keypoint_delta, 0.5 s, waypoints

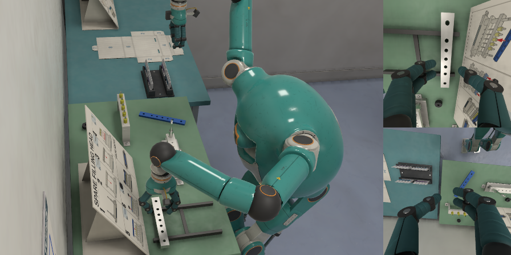R 17 912 1552, 0 100 0, 35 0 -94, 22, tips 0 -20 145, 12 19 147, -12 19 147. L -4 1123 910, 0 100 1, -98 0 -21, 42, tips 0 30 145, 12 -29 146, -12 -29 146. Base. Camera 1202, 6 65 76, 100 -8 0

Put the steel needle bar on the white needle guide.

R500500500498500504501500496t500500500i500500500m500500500 L504550496496500498505500501t500499500i500500500m500501500 B500500500
